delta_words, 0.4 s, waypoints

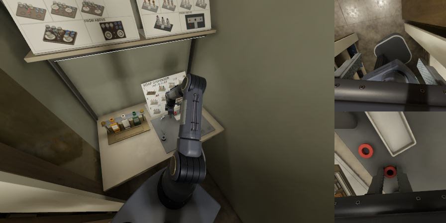R 29 749 620, 0 100 0, 0 0 -100, 24. L -411 388 -215, 0 100 0, -19 0 98, 110. Base. Head -45 48. Camera 778, 0 75 66, 100 0 0

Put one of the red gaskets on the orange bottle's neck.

R left 1 up 13 tipaway 0 close 24 L right 0 B500500500
